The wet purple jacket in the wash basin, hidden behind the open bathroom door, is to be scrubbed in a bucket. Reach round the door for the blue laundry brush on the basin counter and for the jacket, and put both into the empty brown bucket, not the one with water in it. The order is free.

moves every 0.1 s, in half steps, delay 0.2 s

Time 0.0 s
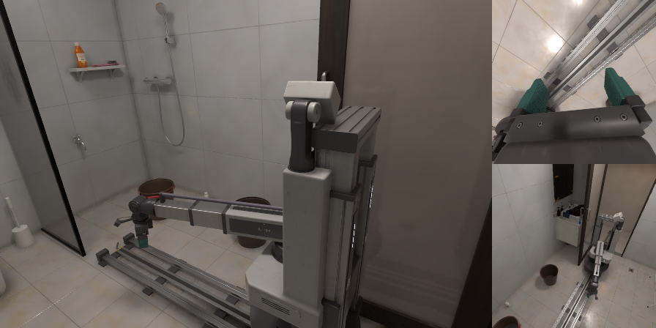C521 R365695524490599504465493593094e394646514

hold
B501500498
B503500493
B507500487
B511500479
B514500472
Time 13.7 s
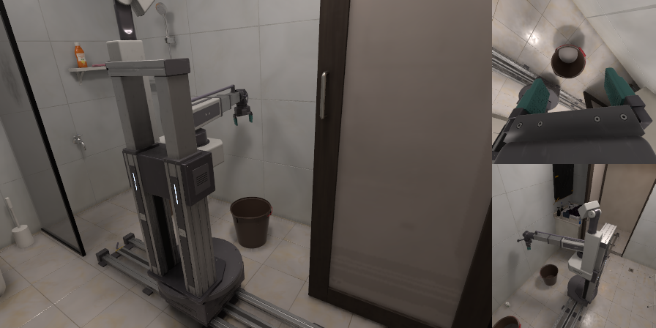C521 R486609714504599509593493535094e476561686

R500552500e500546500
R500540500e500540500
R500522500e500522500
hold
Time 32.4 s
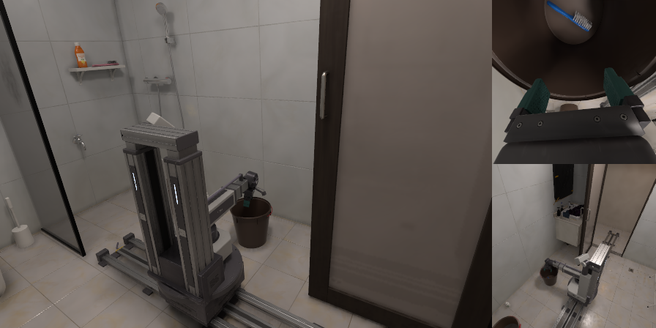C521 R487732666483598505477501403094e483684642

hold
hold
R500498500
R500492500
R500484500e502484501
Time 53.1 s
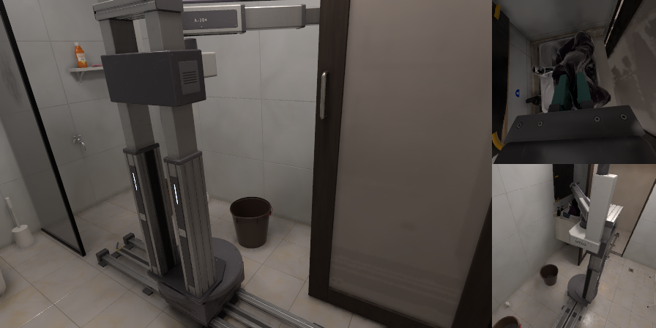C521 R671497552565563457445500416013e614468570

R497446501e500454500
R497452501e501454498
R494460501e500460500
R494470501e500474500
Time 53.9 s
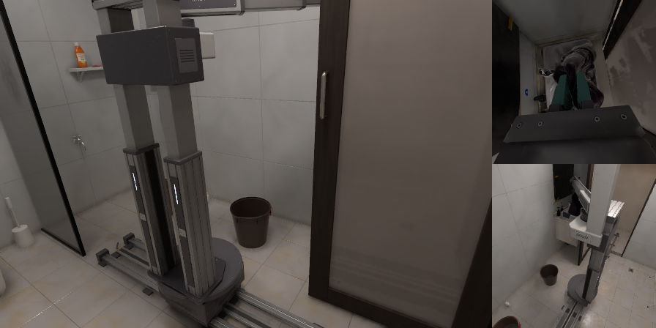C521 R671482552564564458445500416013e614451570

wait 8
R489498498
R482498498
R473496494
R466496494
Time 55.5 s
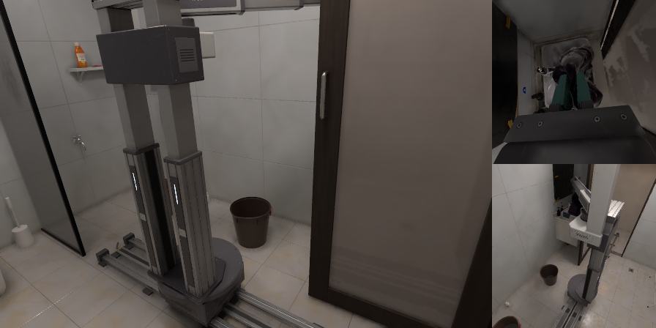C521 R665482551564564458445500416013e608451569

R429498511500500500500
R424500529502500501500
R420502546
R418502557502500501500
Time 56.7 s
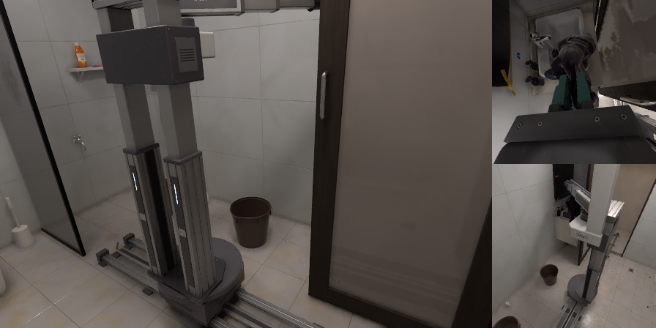C521 R619484574562568461446501416013e564450587

R402504553502500504500
R400504552
R403504554503500502500
R405506558505500503500
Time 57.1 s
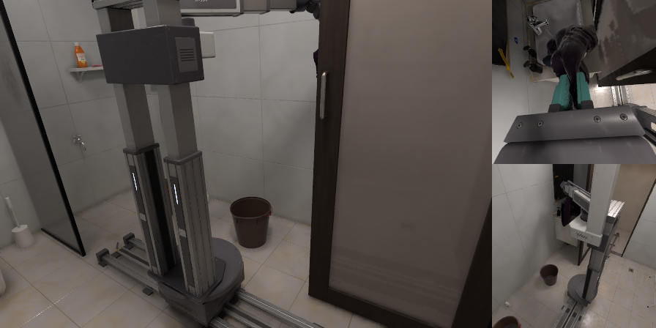C521 R599484585561569461446501416013e546450595

R408508562507498504500
R407508564509498504500
R408510565509498504500
R411510569511498505500
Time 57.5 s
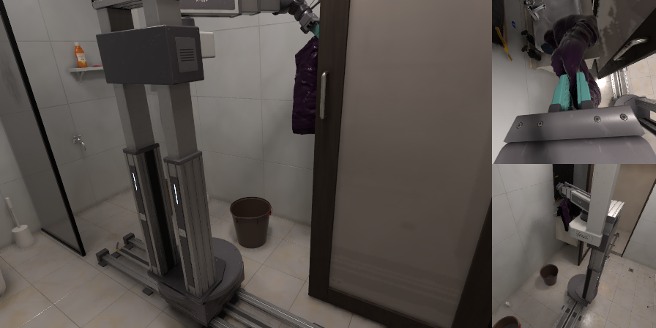C521 R581485597560571463446502416013e529450603

R411512569511498505500
R413512568513498506500
R412512567512498508500
R414510566512498508500
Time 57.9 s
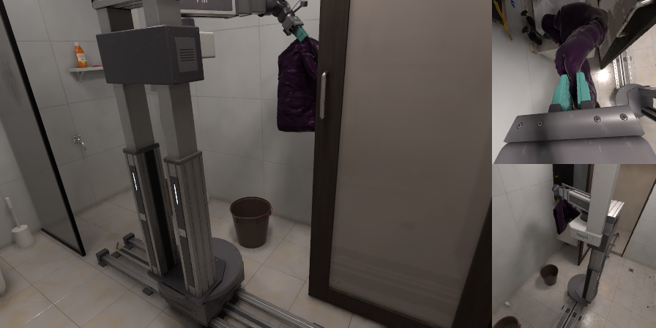C521 R563487610559575469447507416012e514451611

R412510567512496508500
R410510566513496509500
R408510562512498508500
R407510559512498508500
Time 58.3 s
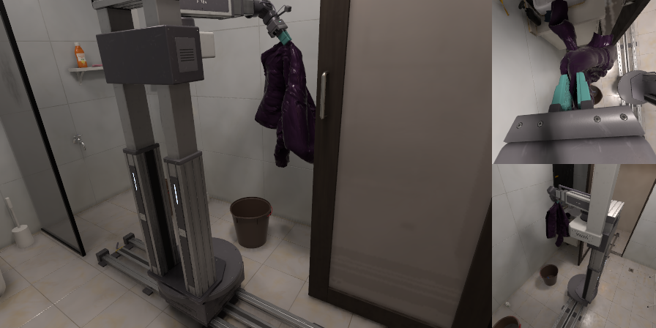C521 R545489624555580475447511416012e500450618

R408508555511498509500
R405508551509498508500e433506526
R402508544509498508500e431508522
R401510539508498510500e430508519
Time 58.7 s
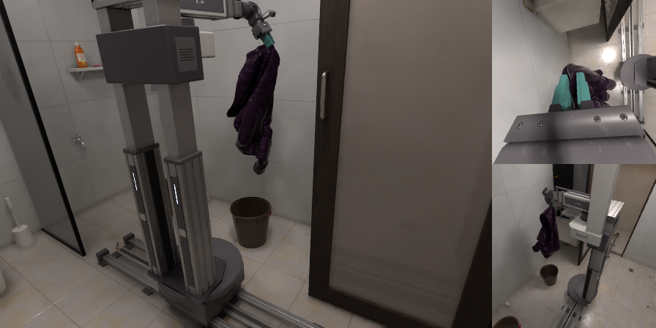C521 R526491637550585483447514416012e486450625

R401508536508498510500e433506516
R398508532508498510500e431506515
R400508526505498510500e434506510
R405506522505498510500e438506508
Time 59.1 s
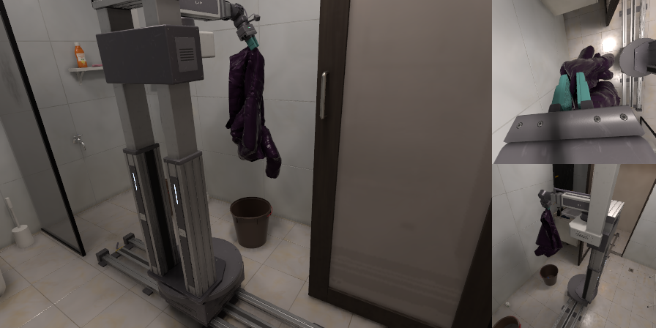C521 R506493646545588487447515416012e472450629

R413506517505498510500e443506504
R419506512505498510500e450506501
R426506507503498509500e455508500
R435506505502498508500e460508500
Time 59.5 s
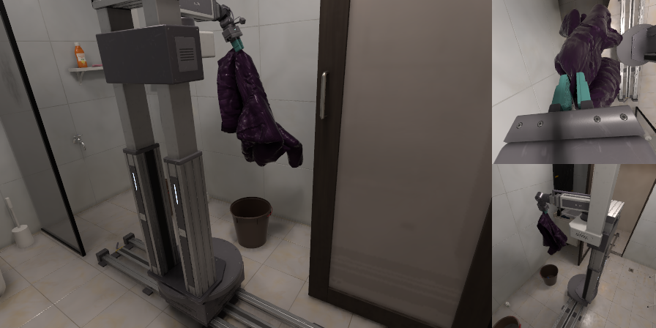C521 R486495650540591490448514416012e458450631

R443504504503500507500e465506499
R452502500501500506500e471506498
R461500498501500506500e475506498
R471500498e481506500
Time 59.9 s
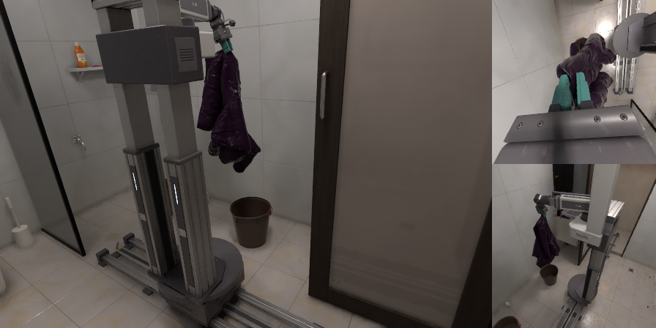C521 R472496652536593492447513416012e449450631

R479500499e487506499
R488500497e493508500
R494500498499498502500e497506501
Re502506501
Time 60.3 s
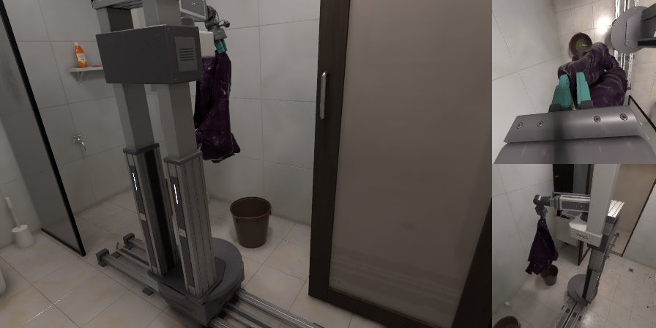C521 R466496652534594493447512416012e445450631

R500498500502500501500
Re500506500
R498500499e500508500
Re500508500
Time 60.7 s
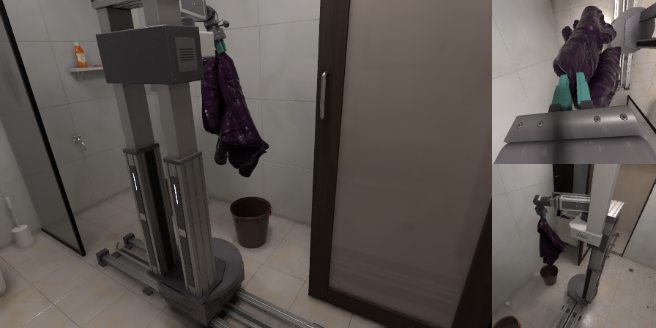C521 R465496652533594492448512416012e444450631

hold
hold
hold
hold
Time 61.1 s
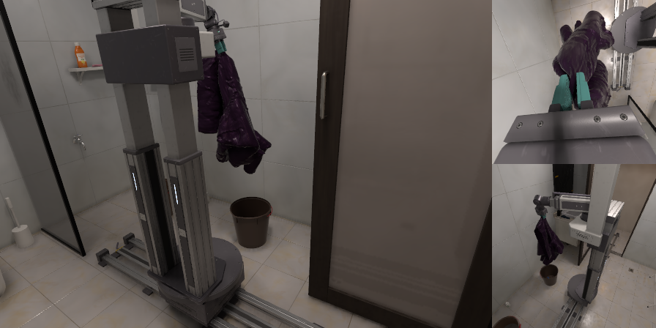C521 R465496652533594492447512416012e445450630

R498498499500500500500
Re499506502
Re499508502
Re499508502
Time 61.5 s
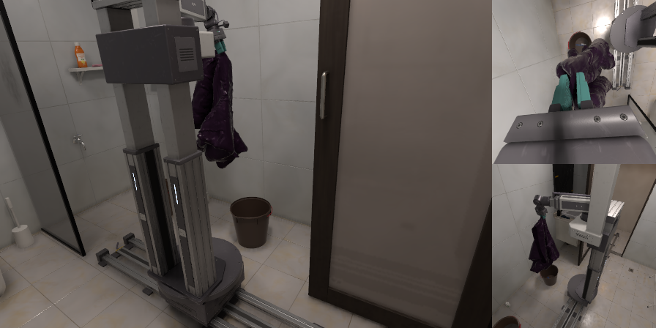C521 R465496652533594493447512416012e445450630

Re499508502
Re500508500
Re500508500
Re500508500
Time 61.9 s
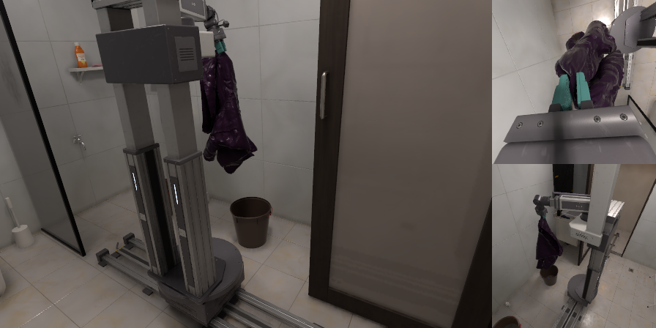C521 R465496652533594492447512416012e444450630

Re500508500
Re500508500
Re500508500
Re500508500
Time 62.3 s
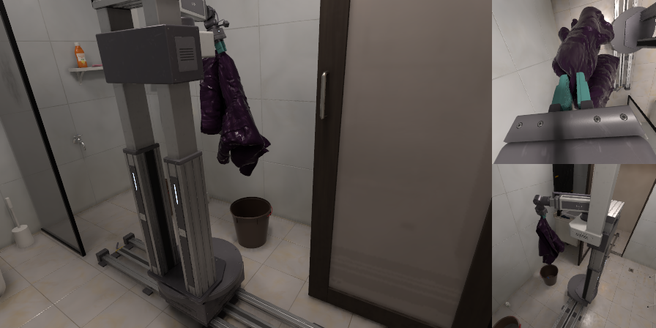C521 R465496652534594492447512416012e444450631

Re500508500
Re500508500
Re500508500
Re500508500
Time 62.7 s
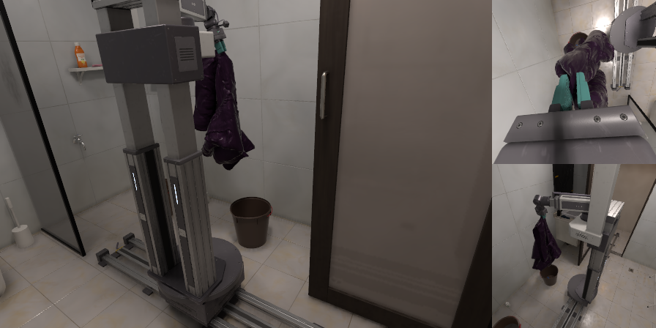C521 R465496652533594492447512416012e444450631

Re500508500
Re499508502
Re499508502
Re500508500
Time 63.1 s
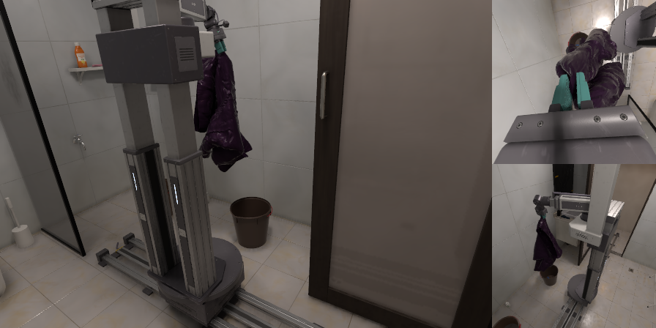C521 R465496652533594492447512416012e445450630

Re500508500
Re500508500
Re500508500
Re500508500
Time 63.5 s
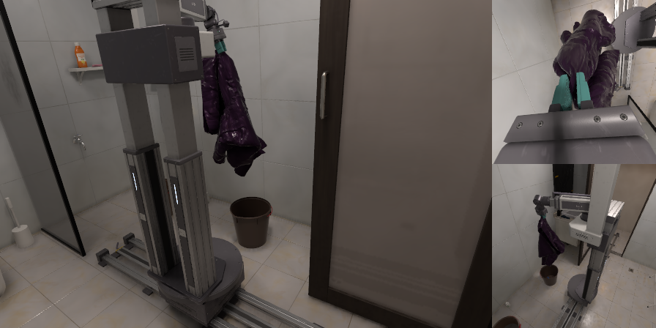C521 R465496652534594492447512416012e444450631

Re500508500
Re500508500
Re500508500
Re500508500
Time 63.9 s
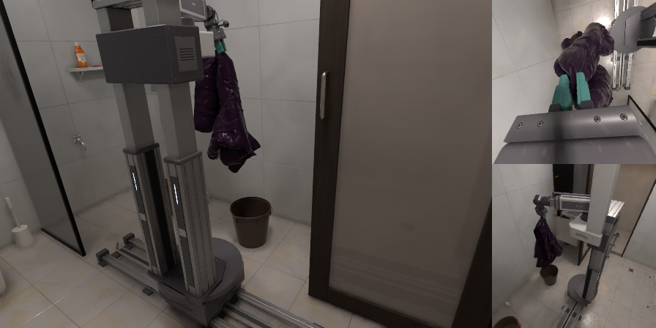C521 R465496652533594492447512416012e444450631

Re500508500
Re500508500
Re500508500
Re500508500
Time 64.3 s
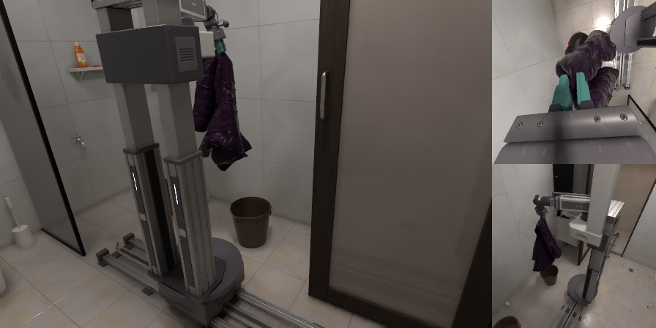C521 R465496652533594492447512416012e445450630

Re500508500
Re500508500
Re500508500
Re500508500
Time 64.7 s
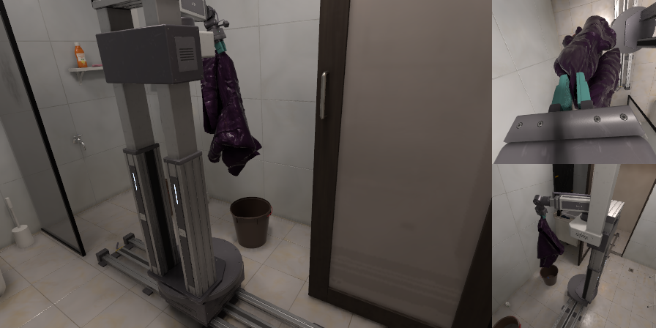C521 R465496652533594492447512416012e444450631

Re500508500
Re500508500
Re500508500
Re500508500
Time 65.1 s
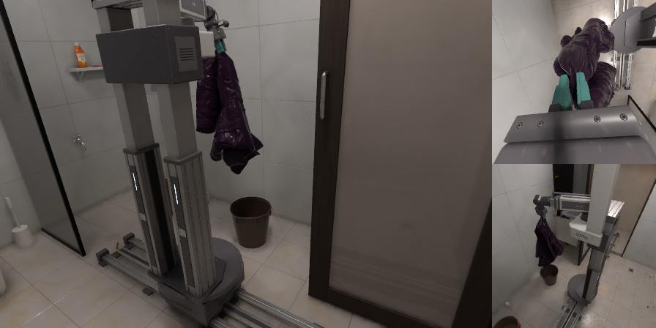C521 R465496652533594492447512416012e444450631

Re500508500
Re500508500
Re500508500
Re500508500
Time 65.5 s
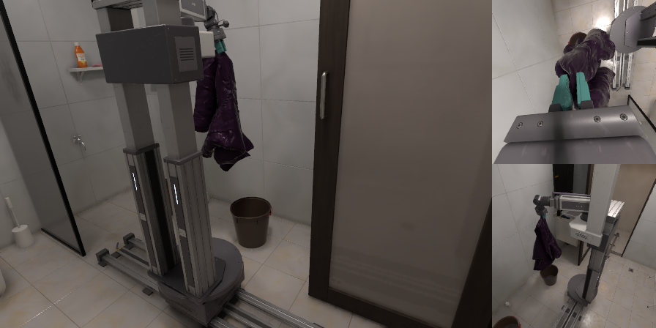C521 R465496652533594492447512416012e444450631

Re500508500
Re500508500
Re500508500
Re500508500
